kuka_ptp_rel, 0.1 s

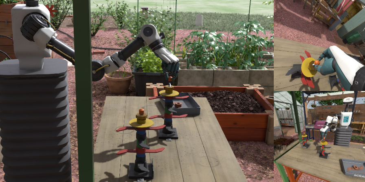R joints 50 9 79 -14 -97 27, 609 -359 280, 0 -1 -100, 79 -61 0, 5, tips 16 34 124, 16 63 125, 7 45 63, -10 43 56, -22 41 51. Torso joints 448. Base. Camera 194 -2081 788, 15 94 -31, 99 -15 1

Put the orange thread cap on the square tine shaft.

PTP_REL {A1 -0.26, A2 0.06, A3 0.18, A4 0.08, A5 0.07, A6 0.05}
GRIP(0.0)
